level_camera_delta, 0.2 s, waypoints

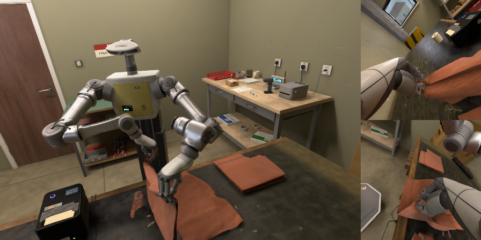R -216 615 878, -17 99 0, 99 17 1, 0, tips 19 52 132, 27 63 138, 5 58 135, -12 52 132. L -69 510 495, -4 97 -25, 84 17 52, 0, tips 19 -52 130, 27 -64 136, 5 -58 135, -11 -54 131. Base. Camera 768, -3 42 91, 100 8 0

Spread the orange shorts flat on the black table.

R513499505500496500500t504533479i492468485m501487492r500500500 L524499509501501501500t504470481i493529486m500512494r500500500 B500500500
